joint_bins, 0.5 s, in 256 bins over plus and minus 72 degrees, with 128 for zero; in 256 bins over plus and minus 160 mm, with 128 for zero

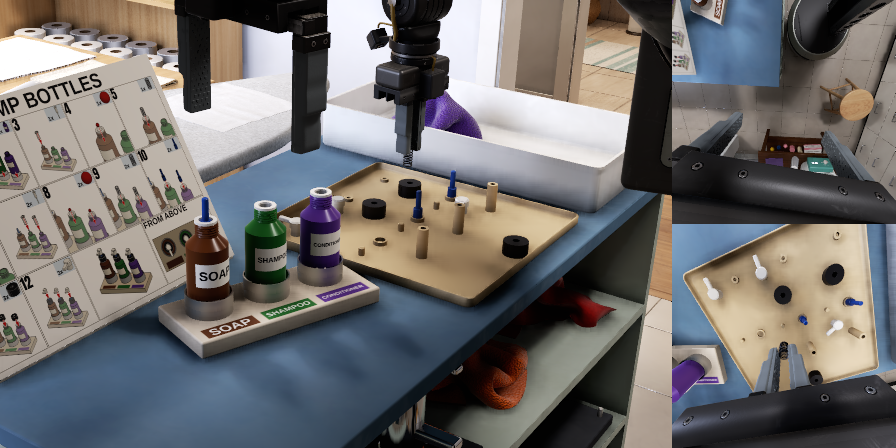R joints 97 49 -118 112 -67 -4 -7, 461 -351 141, 0 0 -100, -38 -93 0, 13. L joints 147 52 -127 130 -78 32 -134, 389 359 405, 0 0 -100, -91 42 0, 110. Torso joints 876. Base. Camera 80 1046 650, 30 -86 -40, -94 -34 3

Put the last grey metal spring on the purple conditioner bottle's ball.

133 94 137 123 123 139 158 22 128 128 128 128 128 128 128 255 129 128 128 128
